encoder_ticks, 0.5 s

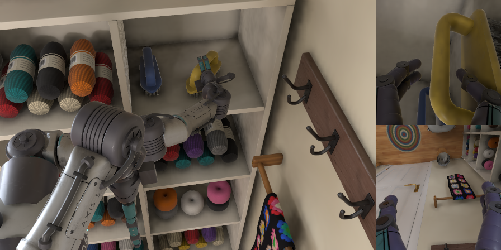R joints 161 15 67 70 -28 -112 -36, 235 -70 292, 6 0 -100, 0 100 0, 83, tips 0 -50 96, 8 49 97, -8 49 97. L joints 93 -5 -71 46 -15 -52 107, 441 476 78, -3 99 -13, 15 -12 -98, 36, tips 0 24 96, 8 -23 97, -8 -23 97. Torso joints 809. Camera 269 -363 798, 10 65 -75, 99 -15 0
3883,2218,2815,2850,1726,779,1642,83,0,-50,96,8,49,97,-8,49,97,3110,1990,1245,2577,1872,1459,3271,36,0,24,96,8,-23,97,-8,-23,97,809

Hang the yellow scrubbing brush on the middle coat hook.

3883,2218,2815,2850,1726,779,1642,83,0,-50,96,8,49,97,-8,49,97,3110,1990,1245,2576,1872,1458,3271,18,0,15,96,8,-13,97,-8,-13,97,809
